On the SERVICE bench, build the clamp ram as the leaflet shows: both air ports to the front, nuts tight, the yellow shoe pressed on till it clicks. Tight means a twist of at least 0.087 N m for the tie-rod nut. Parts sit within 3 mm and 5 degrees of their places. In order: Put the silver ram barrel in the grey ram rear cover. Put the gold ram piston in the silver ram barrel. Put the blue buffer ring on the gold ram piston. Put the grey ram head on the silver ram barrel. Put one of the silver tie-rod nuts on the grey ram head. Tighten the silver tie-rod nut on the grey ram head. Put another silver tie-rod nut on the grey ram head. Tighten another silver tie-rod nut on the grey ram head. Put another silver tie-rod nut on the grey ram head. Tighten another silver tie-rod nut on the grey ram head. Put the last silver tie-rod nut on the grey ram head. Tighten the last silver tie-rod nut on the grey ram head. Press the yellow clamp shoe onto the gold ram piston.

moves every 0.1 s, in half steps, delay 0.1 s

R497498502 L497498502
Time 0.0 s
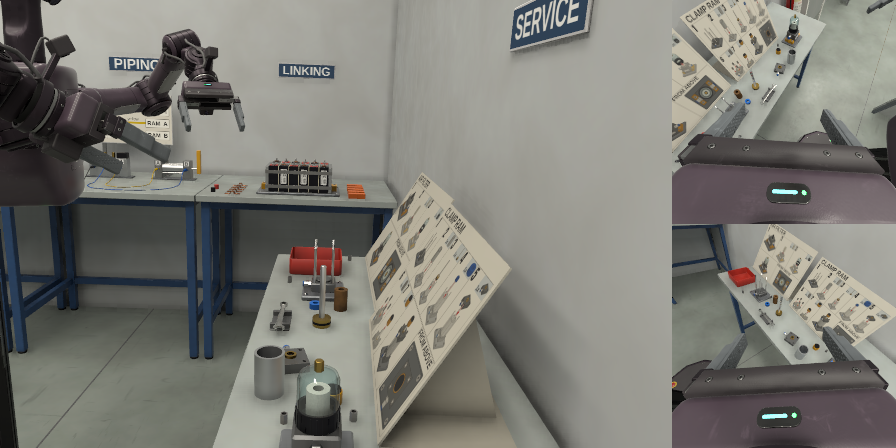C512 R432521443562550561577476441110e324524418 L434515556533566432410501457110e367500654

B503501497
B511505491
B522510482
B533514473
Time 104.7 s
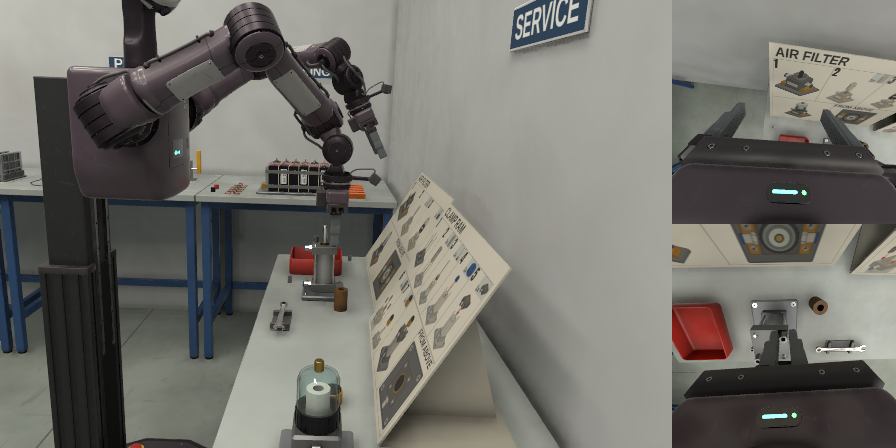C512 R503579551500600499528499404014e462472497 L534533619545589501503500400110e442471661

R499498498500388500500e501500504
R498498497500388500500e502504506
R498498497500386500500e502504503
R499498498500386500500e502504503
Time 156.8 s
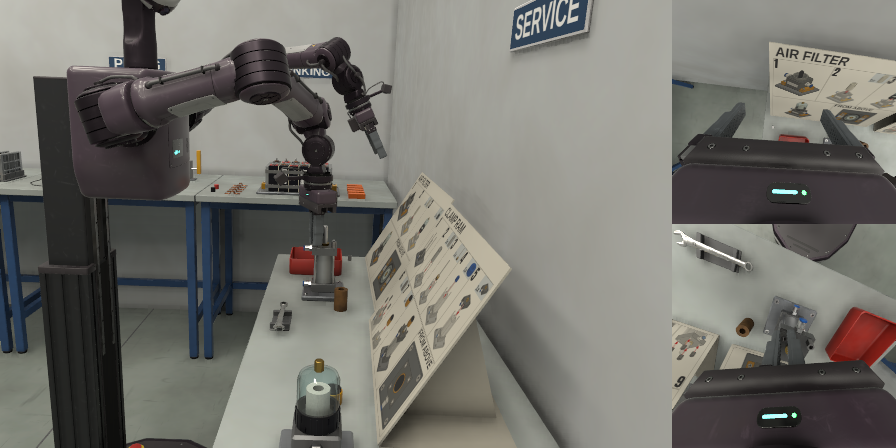C512 R492579551500600500457500590013e467486485 L534533619545589501503500400110e442471661

hold
hold
hold
R498500497500490500500
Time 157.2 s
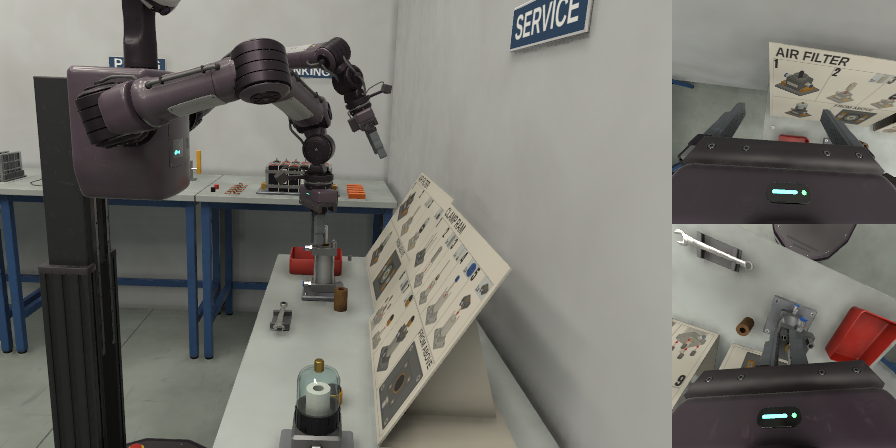C512 R492579551500600500457500590014e467486485 L534533619545589501503500400110e442471661

R498500497500450500500e496486505
R496500498500410500500
R497498500502390499500e491472512
R497498500502386499500
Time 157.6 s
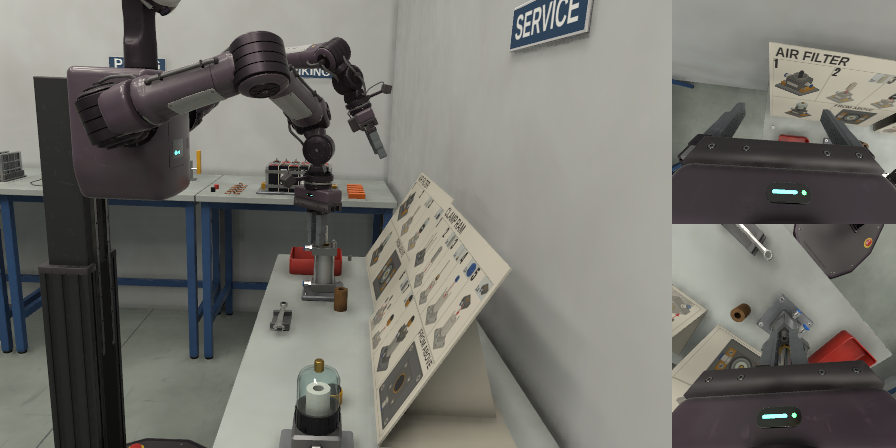C512 R492579551500600500414500551014e465481487 L534533619545589501503500400110e442471661

R496498498500386500500
R498498497500388500500e492474519
R499498498500388500500
R498498497500388500500
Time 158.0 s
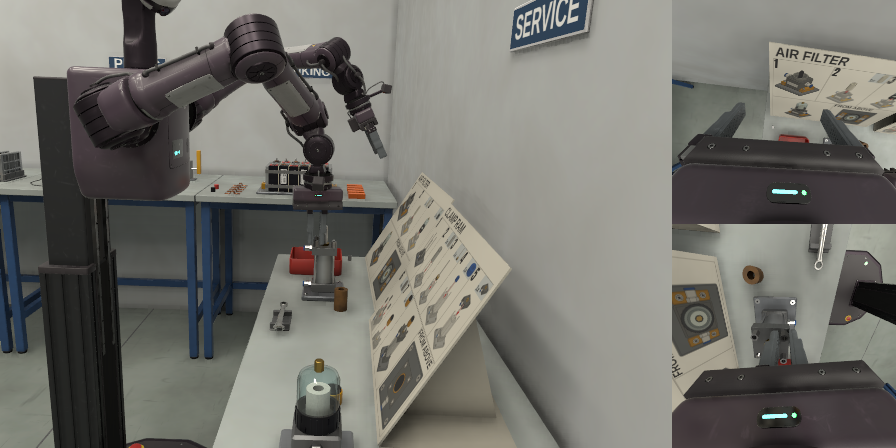C512 R493579550500600500405499468014e463475490 L534533619545589501503500400110e442471661

R496498501502386499500e487472520
R497498500502386499500
R497498500500388500500
R499500498500388500500
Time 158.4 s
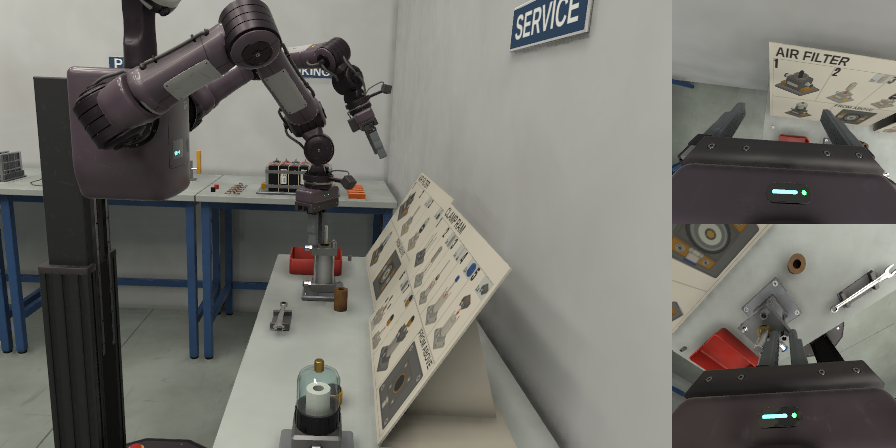C512 R492579551499600500464499407014e460469494 L534533619545589501503500400110e442471661

R499498498502386499500e493486513
R496498498502388499500e500498503
R498498497502388499500e501500504
R498500497500386500500e501500504
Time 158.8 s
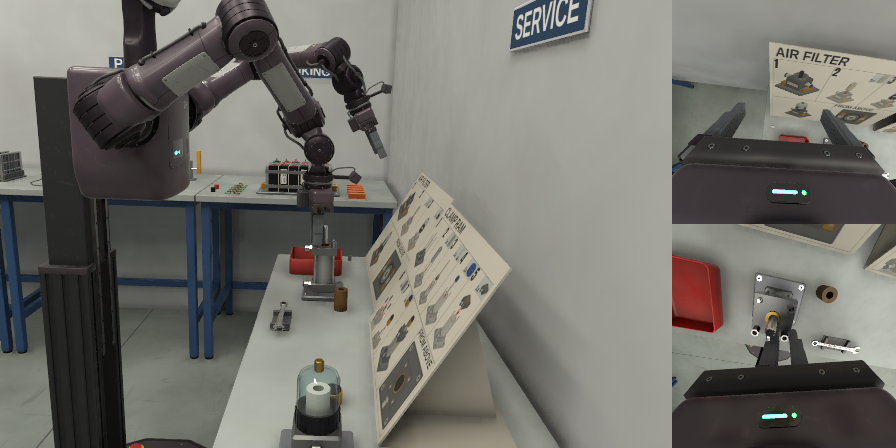C512 R492579551500600500548500412014e459467495 L534533619545589501503500400110e442471661

R498500497500386500500e504506502
R499498498500388500500e502504503
R499498498502388499500e501500504
R499498498502386499500e503504500
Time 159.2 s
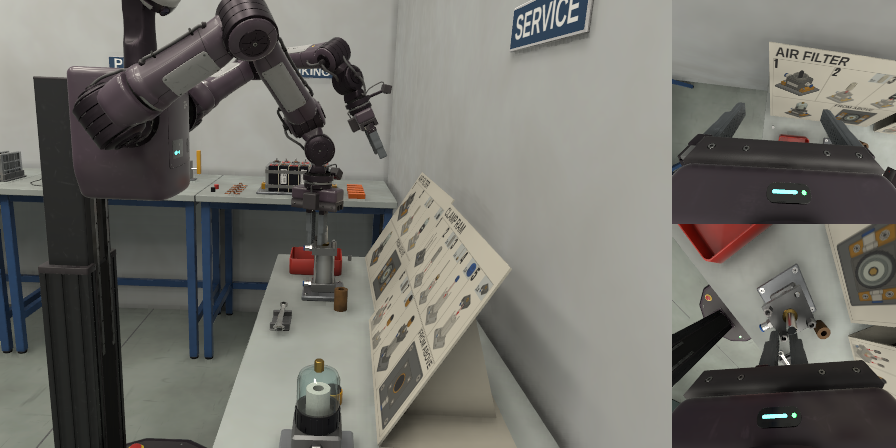C512 R492579551500600500598500481014e459466496 L534533619545589501503500400110e442471661

R498498497500386500500e501502504
R498500497500388500500e500500507
R497498500502386499500e502504503
R496498501500394500486e501502504
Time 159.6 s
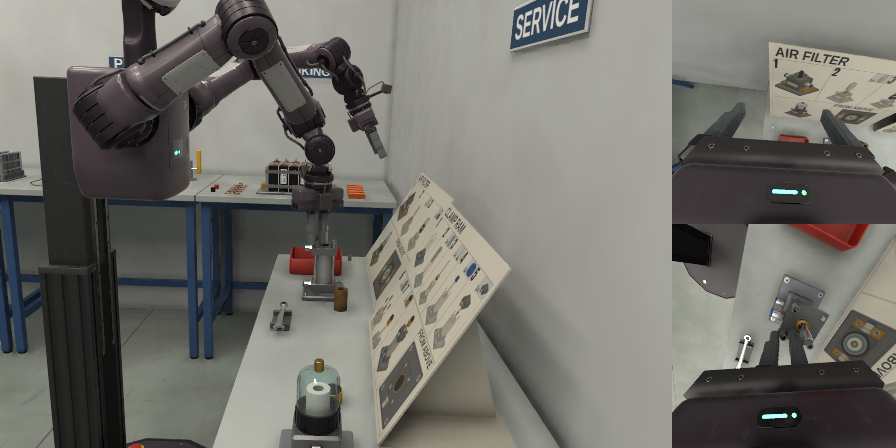C512 R492579551500600500578500563014e459466496 L534533619545589501503500400110e442471661

R496500498500436500500
R498500497500480500500
R498498497500496500500
R499498498500508500500
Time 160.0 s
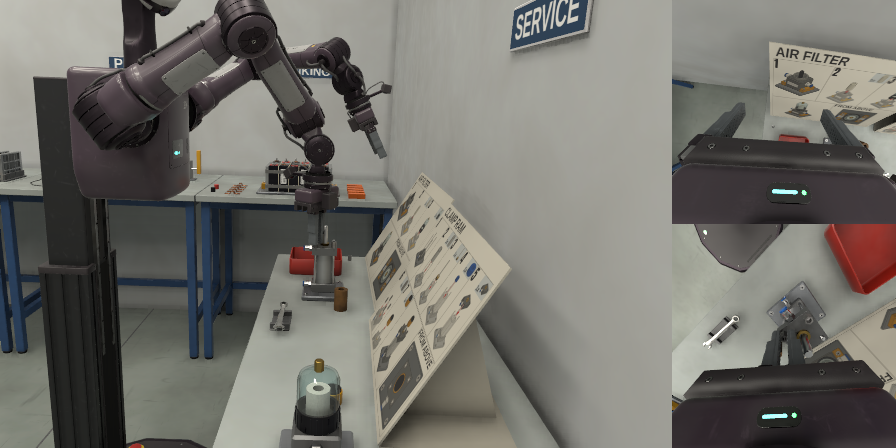C512 R492579551500600500556500583009e459466496 L534533619545589501503500400110e442471661

R499498498500550500500
R499498498500592500500
R499498498500610500500
R499498498500614500500
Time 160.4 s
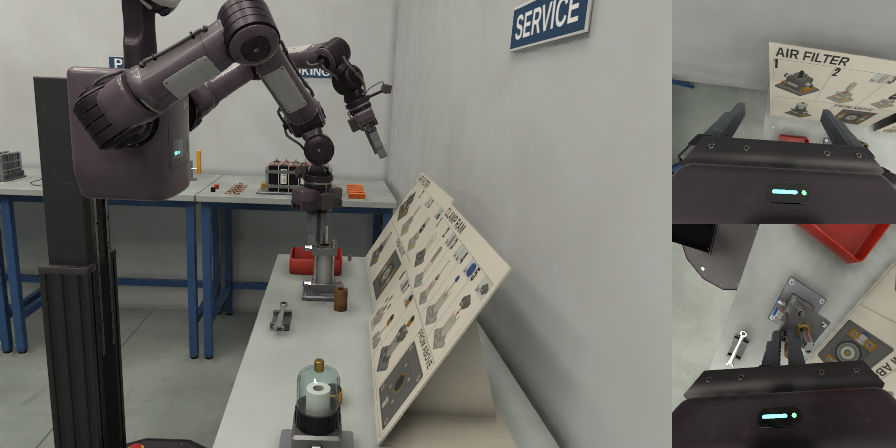C512 R492579551500600500593501538009e461470493 L534533619545589501503500400110e442471661

R499498498500614500500
R498498497500614500500e513528487
R498498497500612500500
R498498497500612500500
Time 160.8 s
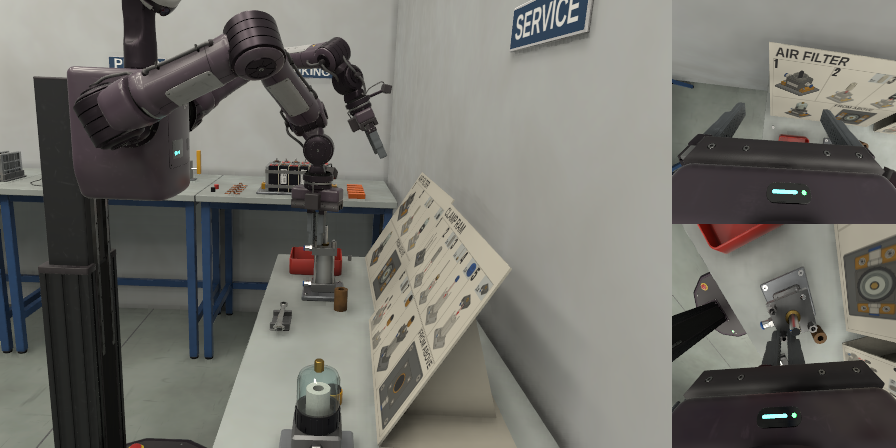C512 R492579551500600500588500453009e464477489 L534533619545589501503500400110e442471661

R498498497500614500500
R498498497500614500500e510528493
R498498497500614500500
R498498497500614500500
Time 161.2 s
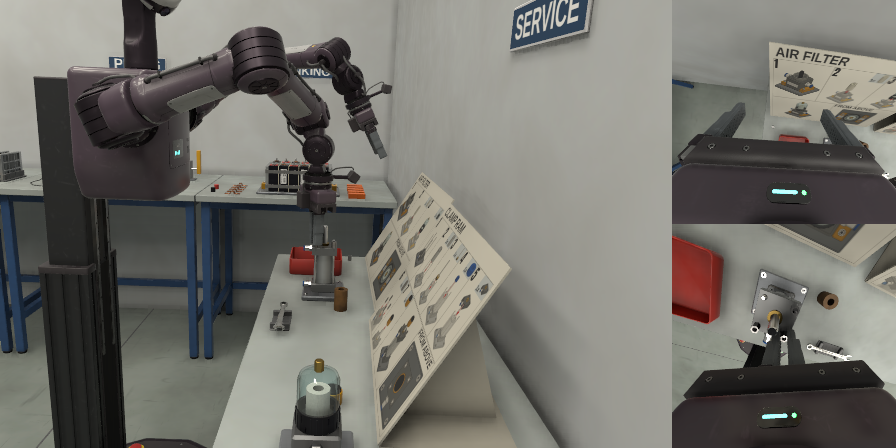C512 R492579551500600500520500402009e466483486 L534533619545589501503500400110e442471661

R498498497501614502500e503506500
R499498498501614502500
R499498498500612500500e500498507
R499498498500612500500e499496506
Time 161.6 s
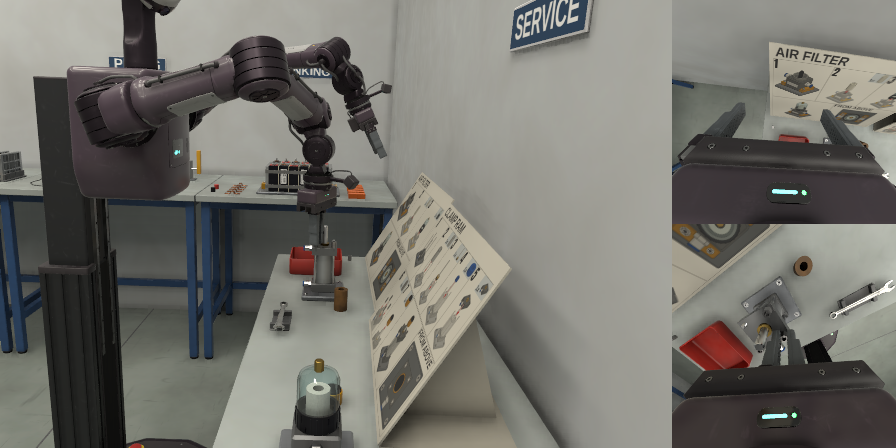C512 R492579551500600500438500422009e466484485 L534533619545589501503500400110e442471661

R499498498500614500500e500498507
R499498498500614500500e502504503
R499498498500614500500e501500504
R499498498500614500500e501502504
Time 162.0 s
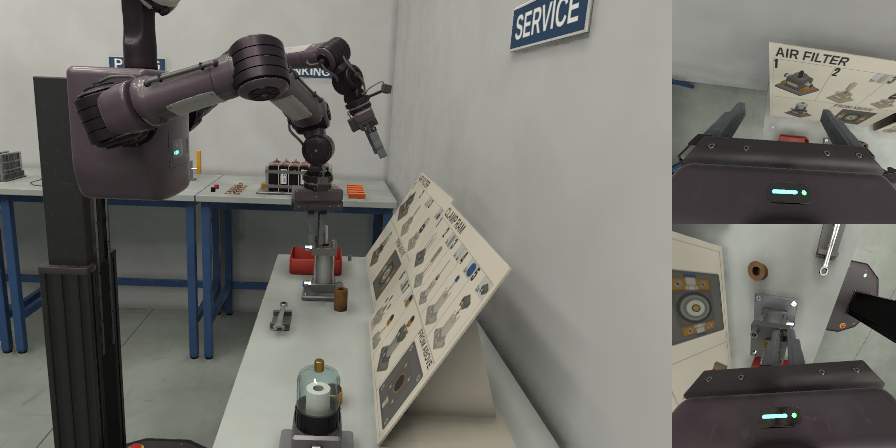C512 R492579551500600500400500498009e466484485 L534533619545589501503500400110e442471661

R499498498500612500500e500498507
R499498498500606500500
R499498498500566500500
Re500500500
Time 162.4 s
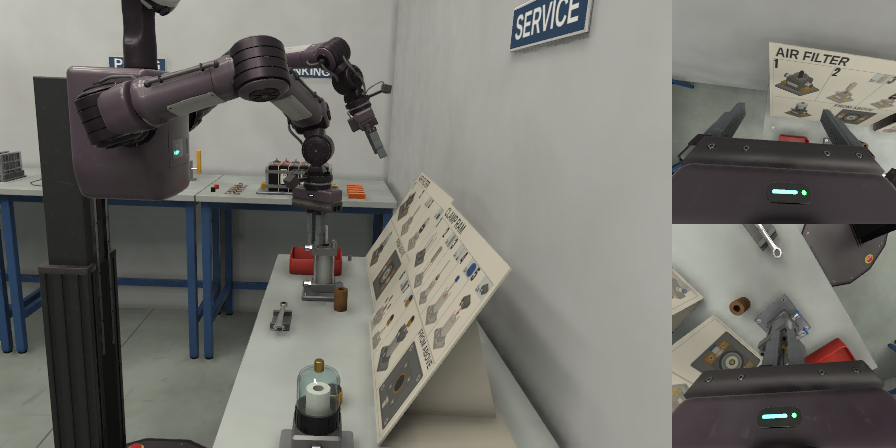C512 R492579551500600500423500563009e467485485 L534533619545589501503500400110e442471661

hold
R499498498500502500500
hold
R499498498500500500510 L496502498
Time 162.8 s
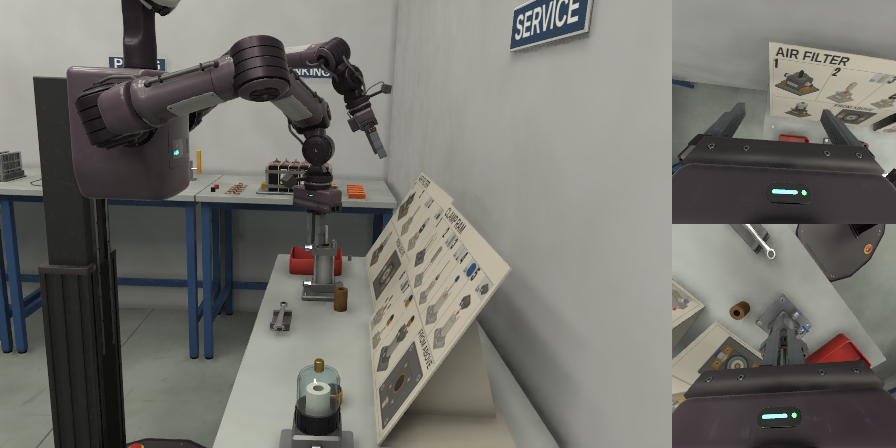C512 R492579551500600500424500565009e466485486 L534533619545589501503500400110e442471661

R499498498502500499506 L491524502500498503500
R499494498 L485550504499496506500
R499478498e494480505 L476582505498492507500
R499458498e486460505 L469604509496490508460
